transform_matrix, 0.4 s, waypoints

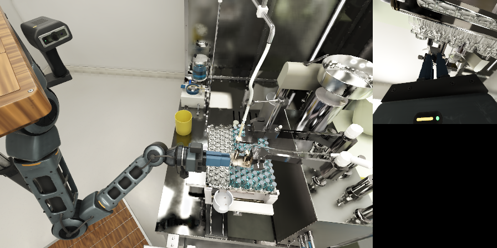R 698 -324 1137, 71 -71 1, 64 64 -42, 13. Camera 399 -500 1686, 41 51 -76, 78 -62 0
matrix: -0.287 0.644 0.709 0.698 -0.303 0.641 -0.705 -0.324 -0.909 -0.417 0.011 1.137; gripper: 0.013

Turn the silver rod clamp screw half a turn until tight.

matrix: 0.306 0.635 0.710 0.698 0.314 0.637 -0.705 -0.324 -0.899 0.438 -0.004 1.133; gripper: 0.000
